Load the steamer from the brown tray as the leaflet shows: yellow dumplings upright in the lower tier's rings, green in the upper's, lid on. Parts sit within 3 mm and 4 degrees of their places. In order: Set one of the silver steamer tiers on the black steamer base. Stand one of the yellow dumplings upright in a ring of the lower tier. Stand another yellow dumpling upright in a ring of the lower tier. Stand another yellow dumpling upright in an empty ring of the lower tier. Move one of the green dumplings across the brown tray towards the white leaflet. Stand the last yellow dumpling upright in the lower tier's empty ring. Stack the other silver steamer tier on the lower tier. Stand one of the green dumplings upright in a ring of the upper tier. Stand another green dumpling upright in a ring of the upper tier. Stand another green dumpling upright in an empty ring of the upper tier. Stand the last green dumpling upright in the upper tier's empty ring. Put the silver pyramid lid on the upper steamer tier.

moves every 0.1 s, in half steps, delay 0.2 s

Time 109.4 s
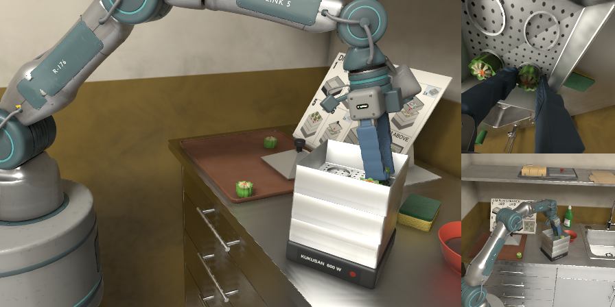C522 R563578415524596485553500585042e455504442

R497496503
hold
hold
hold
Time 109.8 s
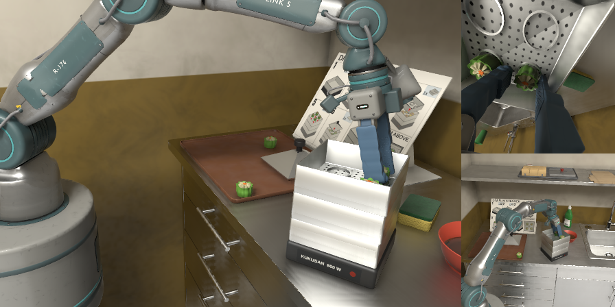C522 R564578415524596485553500585045e455504443

hold
R498476500
R498454500
R497434503
R495428507500500500503
R496438529500494500500
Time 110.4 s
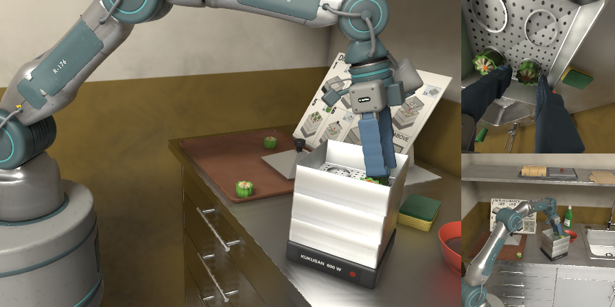C522 R564572415524596485553500585045e454504443

R494458557500490500500
R492482584500484500500
R489500601500480498500
R487512607500478498500
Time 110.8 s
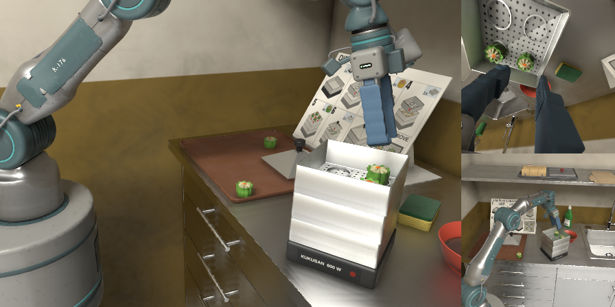C522 R563562423525596486549500587048e452501447

R485516608500478500500
R480520607500478500500
R478522607500478500500
R475522608500478498500
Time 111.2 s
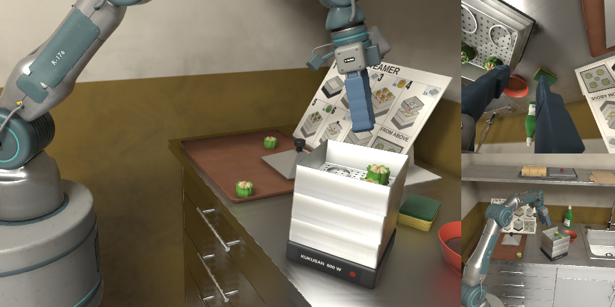C522 R561565445528596489534501594048e447496456

R472524606502478500500
R467524603502478500500
R467526601502478500500
R463528602502478500500
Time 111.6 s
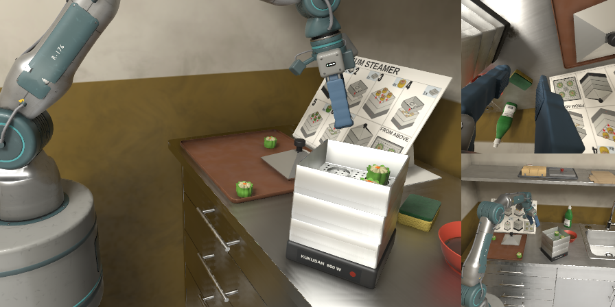C522 R557570465529595493521501598048e444494462

R463530602500478500500
R461530601500478500500
R461530601502478500500
R460530599502478500500
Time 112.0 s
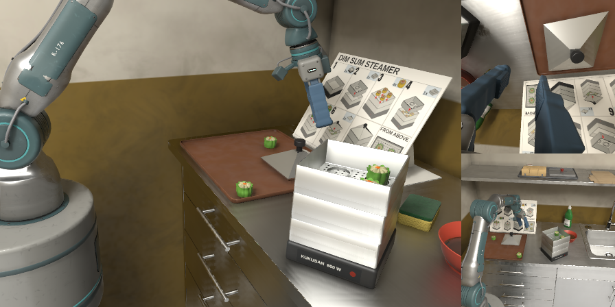C522 R549577489530595498503501600048e439491470

R460530599502478500500
R460530599502478500500
R460530599502478500500
R458530599502478500500
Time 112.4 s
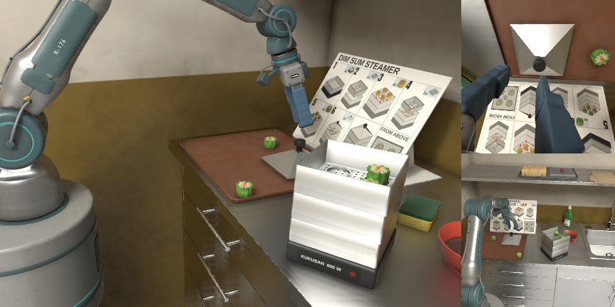C522 R540584510531595504486501599048e436491477

R460530599502478498500
R460530597502478500500
R461530593502478500500
R470524576502482500500
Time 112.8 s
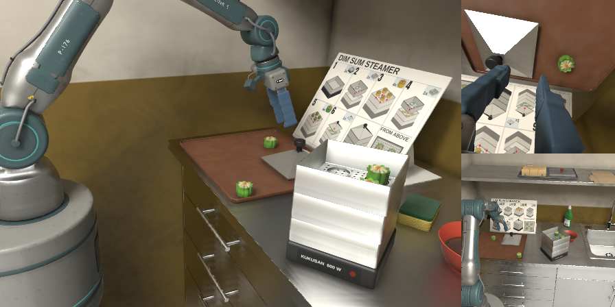C522 R533590529531595508473501596048e435492483

R477516554500488500500
R487506525
hold
R500496498
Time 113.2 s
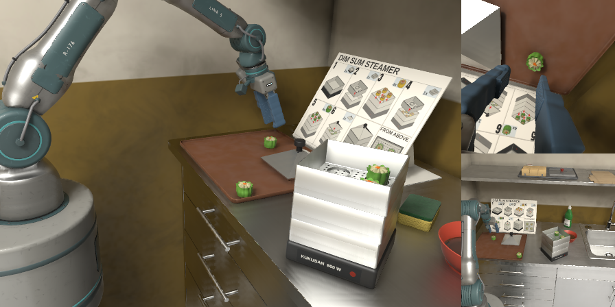C522 R527596545530595512461501592048e435495490

hold
R500502498
R499518496502500500500
R499538494
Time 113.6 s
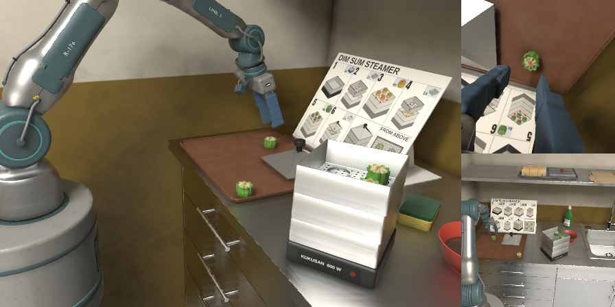C522 R526596547529595512460501592048e435495491

R499556494
R499560496
R498546498
R498526498
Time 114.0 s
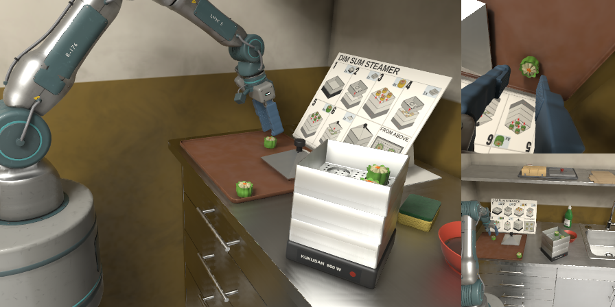C522 R527606546529595513460500592048e439498493

R498508498
hold
hold
R498498498500498500487
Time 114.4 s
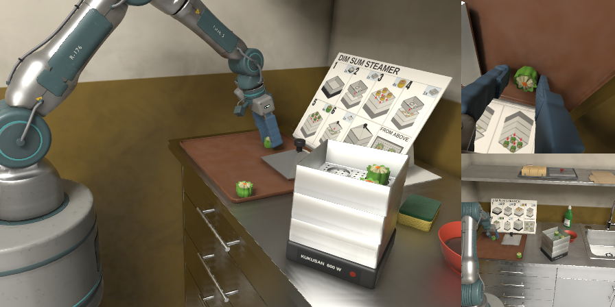C522 R526611546529595513460500592048e440499493

hold
R500498498500500500500
hold
hold
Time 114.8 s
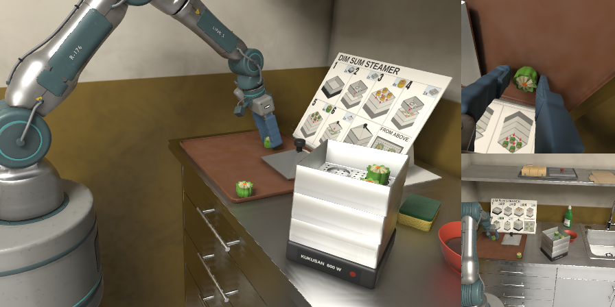C522 R526611546529595513459500591038e440499493

hold
R498488498
R498470498
R498456498
R498454498
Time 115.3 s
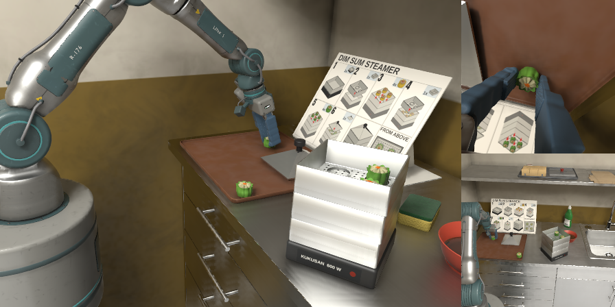C522 R527610546529595513460500592035e439498493

R500466498
R500482498
hold
hold
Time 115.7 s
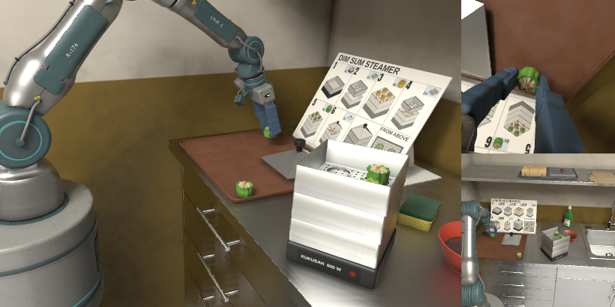C522 R526602546529595513460500591035e437496491

hold
hold
R499496496
hold
hold
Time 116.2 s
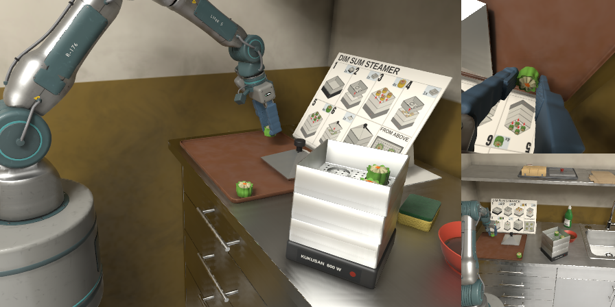C522 R527602546529595513460500591035e437496491

R498498498
hold
R499496494
R501488477500504500500
R503476456502510498500
R505462427502514498500
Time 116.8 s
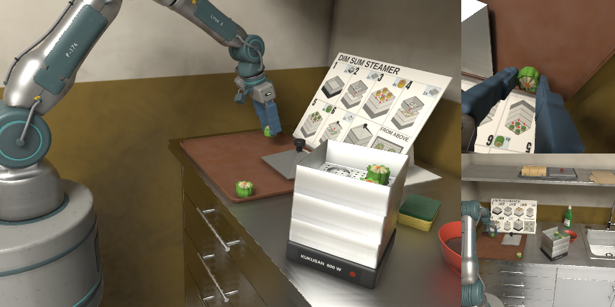C522 R527602545529595513460500591035e437496491

R507450408502518498500
R508446398502522498500
R508448396500522498500
R510448395500522498500
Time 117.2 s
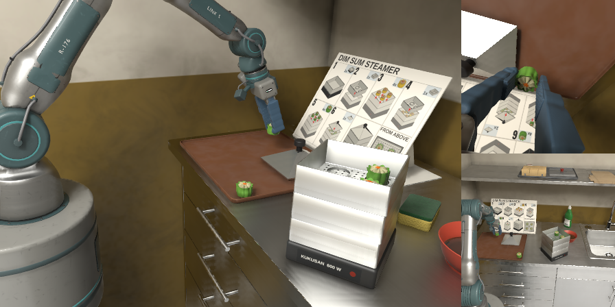C522 R528594529532594511471499596035e431489481

R510448395499522496500
R508446396499522496500
R506446396497520497500
R508446396498520498500
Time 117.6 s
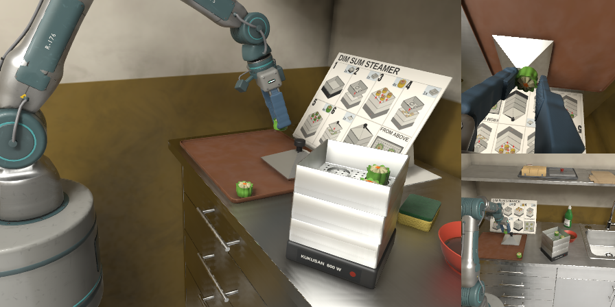C522 R530585510535593507484499599035e427485474

R510448395500522498500
R510450395499522496500
R507450394497522497500
R507454394497522497500
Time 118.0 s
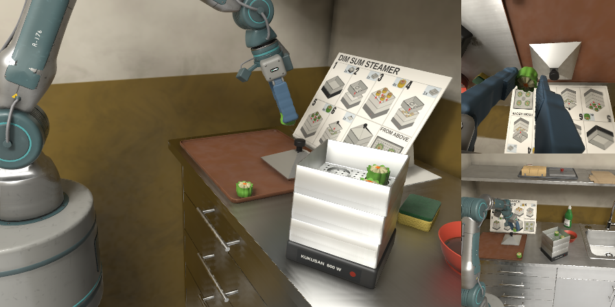C522 R532574488537593501499499600035e422482466

R507458392497524497500
R507466390497524497500
R509470390497524497500
R508478388497524497500
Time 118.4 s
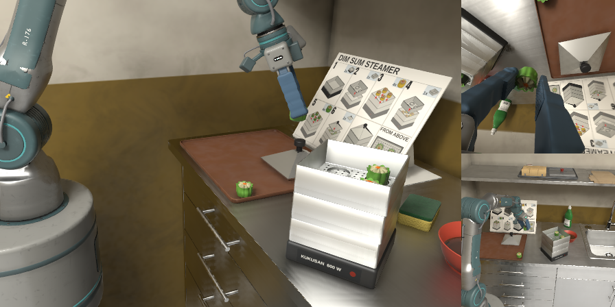C522 R535564462539592493518499598035e418480459

R508484386497524497500
R508490386497522497500
R508496386497524497500
R508502388497524497500
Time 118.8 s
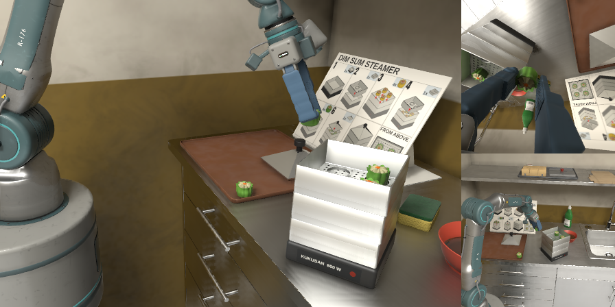C522 R537560438539591486535499594035e420480453

R507506392497522497500
R505506411497518497500
R503506438497514497500
R499502469
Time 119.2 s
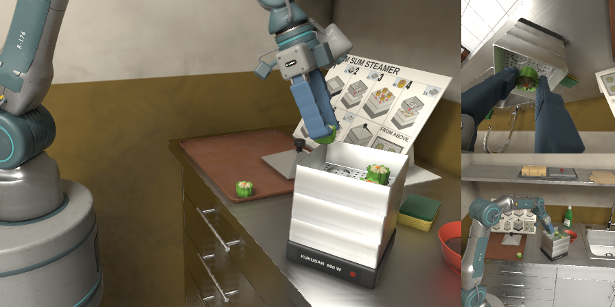C522 R540562415538590479549499587035e424483447

hold
hold
R497496503498500500500
hold
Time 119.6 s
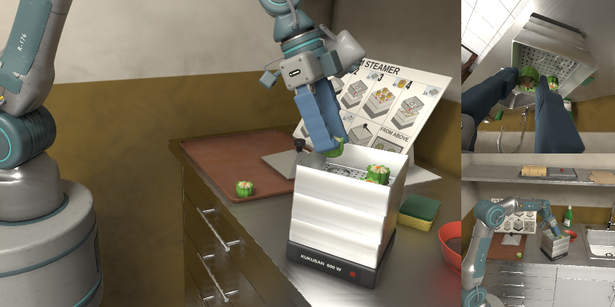C522 R540563409538589477553499585035e425483446

hold
hold
hold
R497496503
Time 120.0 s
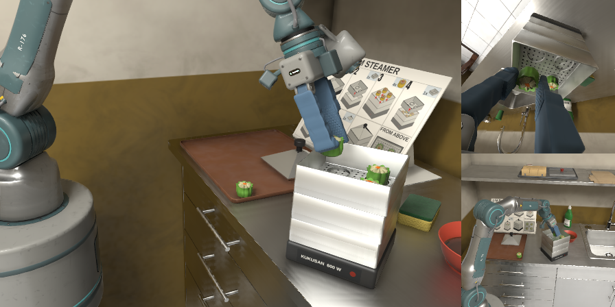C522 R540563409538589476553500585035e425483446

hold
R497496503
hold
hold
R497512503
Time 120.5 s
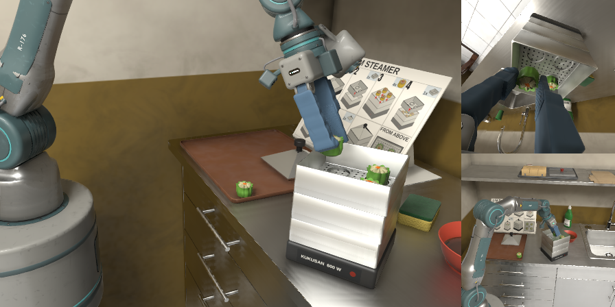C522 R540562409538589476553500585035e425483446

R497528503
R496544501
R496550501
R496544501
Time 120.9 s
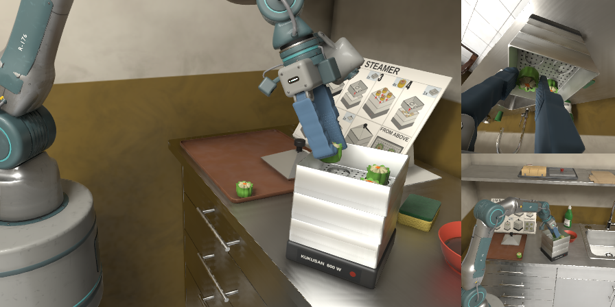C522 R540568409538589476553500585035e426484446

R497532503
R498518500
R496510501
R495504503
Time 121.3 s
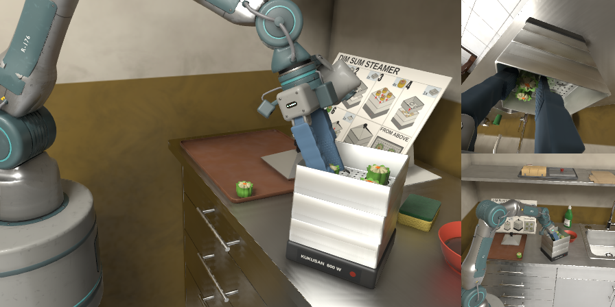C522 R540576409538589476553500585035e428485446

R493500504
R495500503504500507500
R496502501509500514500
R500502500512502516500
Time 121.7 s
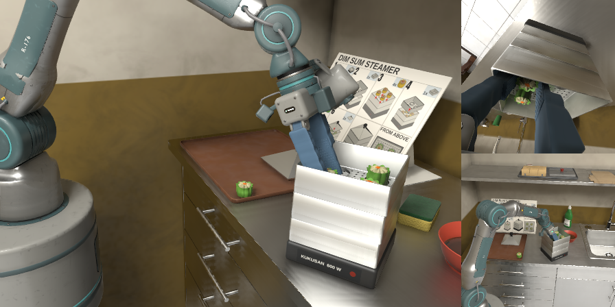C522 R539577410536590477553500585035e429485445

R502500502509502514503
hold
R498498502502500502504
R498496502
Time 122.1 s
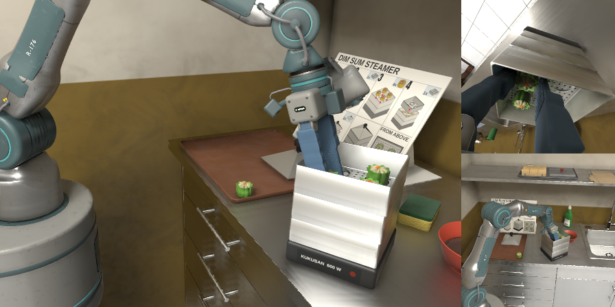C522 R540578410527595482554500584038e434488443

R498496502500500500500
hold
hold
R496498501
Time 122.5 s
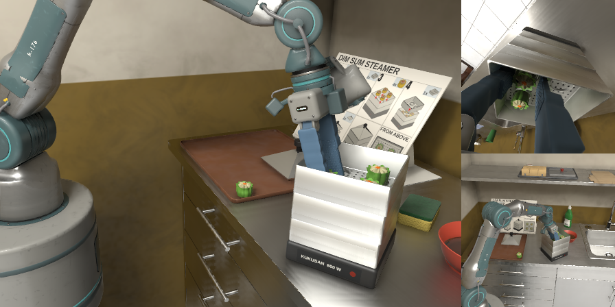C522 R540578410527595483554500584041e434488443

hold
R496494501
R498474500
R498452500
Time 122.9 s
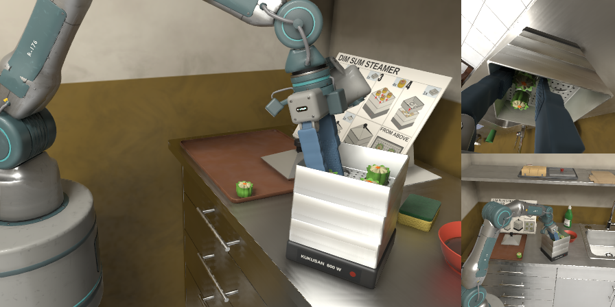C522 R540578410527595483554500584041e434488443

R497432503
R493426508500498500505
R482442529
R469468554503496503500
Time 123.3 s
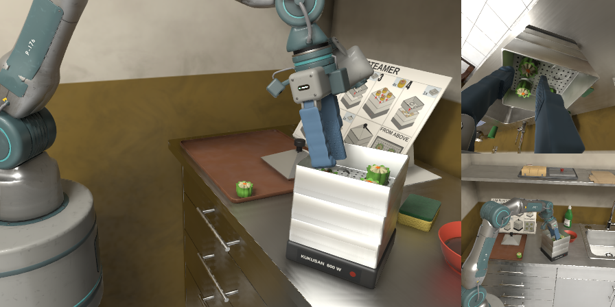C522 R540568410527595483554500584041e432487444

R456496577503494503500
R448520591503494505500
R445536594503494505500
R446546592503494505500
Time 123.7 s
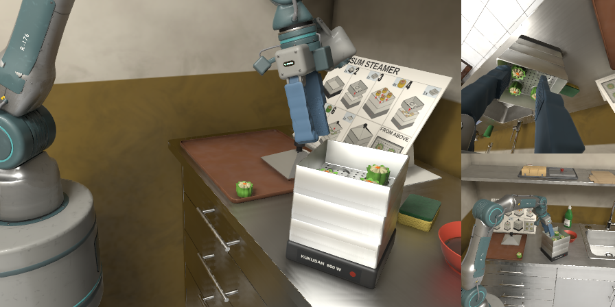C522 R533563423526595485551500586046e426483448

R448554589503494505500
R448558587503494505500
R449562585503494505500
R451564583503494505500
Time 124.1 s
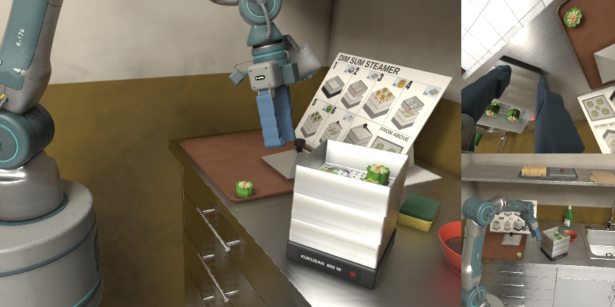C522 R522574442523597487547501588046e419480454

R452566580503494505500
R455566575505494505500
R464554561505494503500
R475540542503496503500
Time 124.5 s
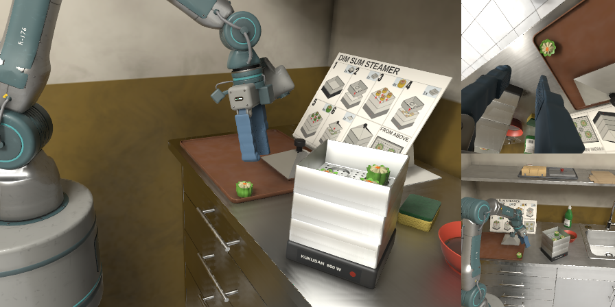C522 R512588459520597489543501590046e417479459

R484520522
hold
R498496500
hold
